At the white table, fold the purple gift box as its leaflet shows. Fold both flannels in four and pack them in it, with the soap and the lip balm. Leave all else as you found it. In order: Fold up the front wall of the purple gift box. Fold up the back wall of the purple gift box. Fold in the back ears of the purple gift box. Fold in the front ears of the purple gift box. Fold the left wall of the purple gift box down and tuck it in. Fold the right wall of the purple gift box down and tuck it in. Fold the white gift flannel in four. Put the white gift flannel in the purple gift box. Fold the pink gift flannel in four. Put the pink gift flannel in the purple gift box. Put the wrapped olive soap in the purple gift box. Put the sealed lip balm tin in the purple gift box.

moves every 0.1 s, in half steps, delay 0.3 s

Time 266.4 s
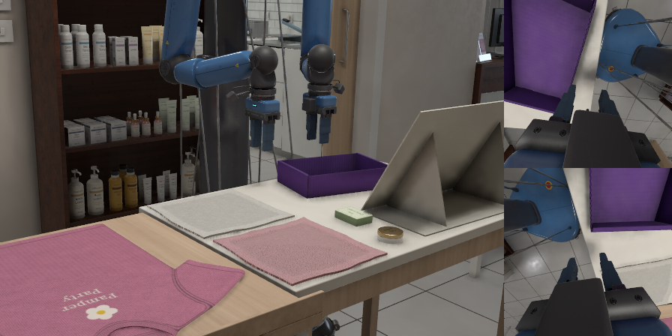C515 R511605670500600500555500416044e449557719 L551605696500600500445500584045e555559775

B501492501
B503483503
B504473504
B505465504
B506458505
B508452507
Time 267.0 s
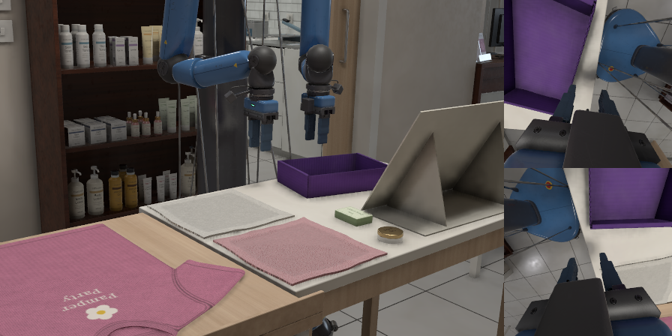C515 R509605669500600500555500417044e446557717 L549605695500600500445500583045e552559773

B508447507
B509444508
B509442508
B509440508
B509440508
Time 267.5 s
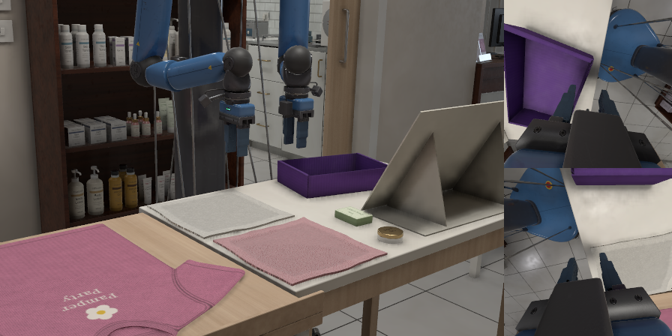C515 R492605652500600500557500418044e429557699 L532605679500600500443500582045e534559758

B509441508
B508445508
B508449507
B507454506
B506461505
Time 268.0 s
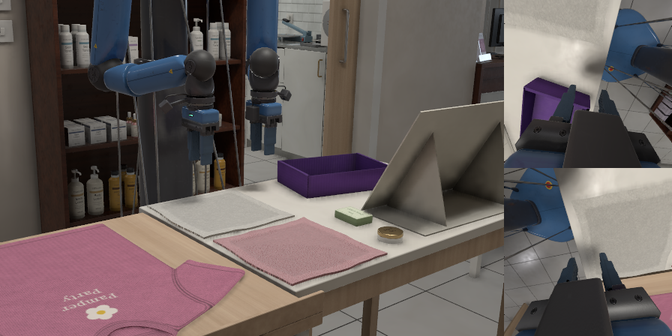C515 R471605629500600500559500420044e406557675 L509605658500600500440500580045e509559737

B505468505
B504476503
B502485502
B501494501
hold
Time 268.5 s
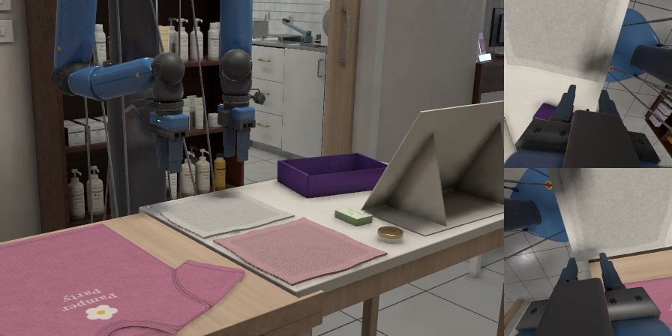C515 R455605612500600500561500421044e390557656 L493605641501600500439500579045e491559721

hold
hold
hold
hold
hold
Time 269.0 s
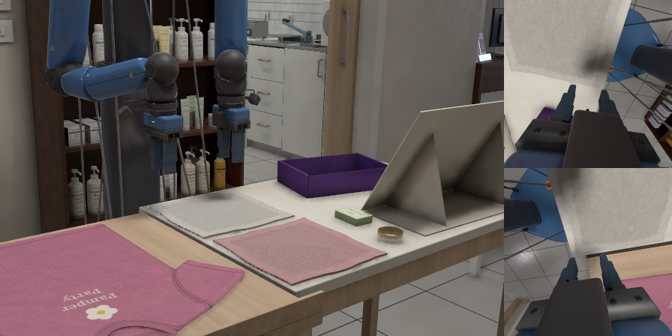C515 R453605610500600500562500421044e387557653 L491605639500600500438500579045e488559718

hold
hold
hold
R501510502 L501510502
R499522503 L501522502500500500497
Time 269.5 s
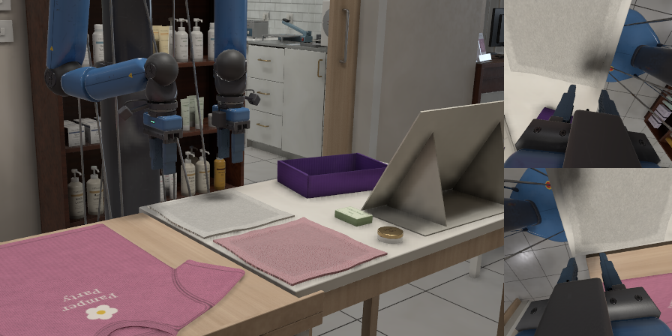C515 R453605609500600500562500421044e387557653 L491605639500600500438500579045e488559718

R499530503500502500500 L501530502500502500500
R501534502 L501534502
R502536504 L501536502
R501538506500502500497 L502538504500502500500
R500538504 L502538504
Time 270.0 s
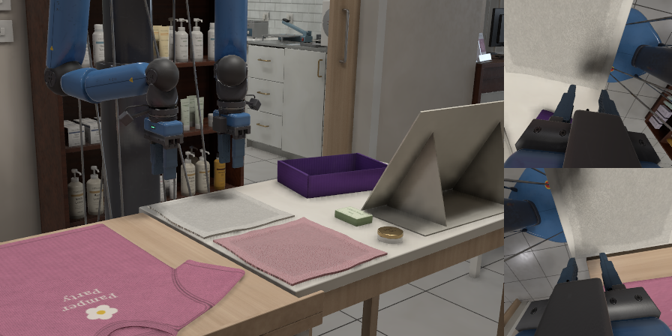C515 R453609610500600500561500421044e386557653 L491609639500600500439500579045e488559719

R502538504 L501536502
R502534504 L501534502
R501530502 L503530501498502501497
R501526502500502500500 L503526501
R501520502 L501520502
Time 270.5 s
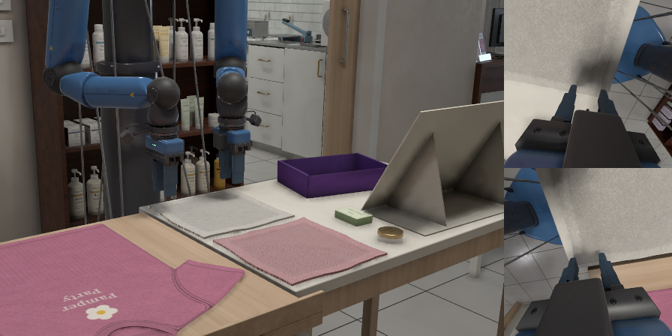C515 R454620611500600500560500420041e386557653 L492620640500600500440500580042e488558719

R500514500 L500516500
R500512500 L500512500
R498510501 L500508500
R500508500 L500508500
R500506500 L500508500
